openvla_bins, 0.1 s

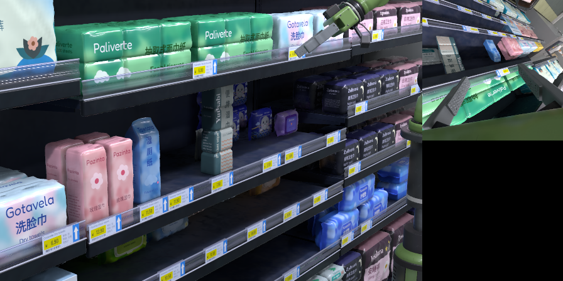R 236 -229 1765, -79 61 -6, 8 2 -100, 104. Camera 572, 1 -97 -24

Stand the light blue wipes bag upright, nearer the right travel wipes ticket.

128 128 128 128 128 128 255
